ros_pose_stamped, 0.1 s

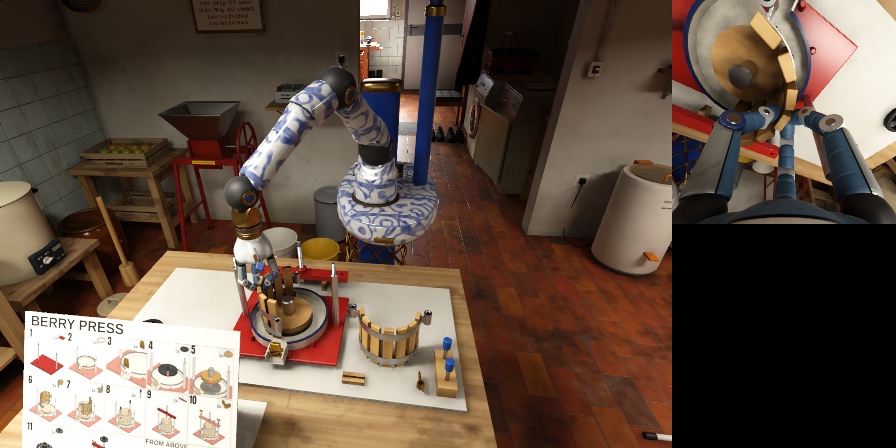R 513 -257 945, 1 2 -100, 0 -100 -2, 4, tips 0 -12 146, 4 8 143, -5 8 143. Base. Camera 1187 55 1545, -84 -14 -52, -15 99 -3
pose: {position: {x: 0.5129, y: -0.2566, z: 0.9446}, orientation: {x: -1.000, y: -0.001, z: -0.005, w: 0.010}}
gripper: {position: 0.0042}
thumb: {thumb_x: 0.0000, thumb_y: -0.0121, thumb_z: 0.1461}
index: {index_x: 0.0043, index_y: 0.0076, index_z: 0.1432}
middle: {middle_x: -0.0054, middle_y: 0.0076, middle_z: 0.1428}
base: {forward: 0.0000, left: 0.0000, turn_left: 0.000}

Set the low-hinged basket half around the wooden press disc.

pose: {position: {x: 0.5130, y: -0.2567, z: 0.9454}, orientation: {x: -1.000, y: -0.001, z: -0.004, w: 0.011}}
gripper: {position: 0.0382}
thumb: {thumb_x: 0.0000, thumb_y: 0.0225, thumb_z: 0.1203}
index: {index_x: -0.0266, index_y: -0.0154, index_z: 0.1092}
middle: {middle_x: 0.0253, middle_y: -0.0145, middle_z: 0.1109}
base: {forward: 0.0001, left: 0.0000, turn_left: 0.000}
